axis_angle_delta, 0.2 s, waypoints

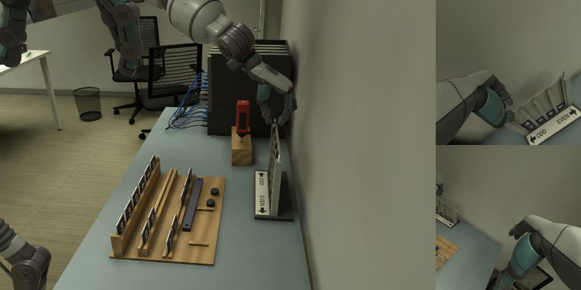R 606 -339 1339, 0 0 -100, 100 0 0, 119, tips 21 -14 152, 30 130 154, 6 130 155. L 900 245 1014, 5 0 -100, -99 9 -5, 15, tips 21 -41 153, 29 -75 155, 5 -76 155. Base. Camera 808 -720 1433, -7 88 -47, 100 8 0

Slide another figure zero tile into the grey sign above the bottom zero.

right position: 0.0 0.0 0.1; rotation: 0.84 -0.53 -0.11 0.2; thumb: 0.0 0.0 0.0
left position: -1.1 -1.1 1.1; rotation: 0.05 -0.01 -1.00 7.1; gripper: 1.5; thumb: 0.0 0.0 0.0; index: 0.0 0.0 0.0; middle: 0.0 0.0 0.0
base: -0.1 0.0 0.0
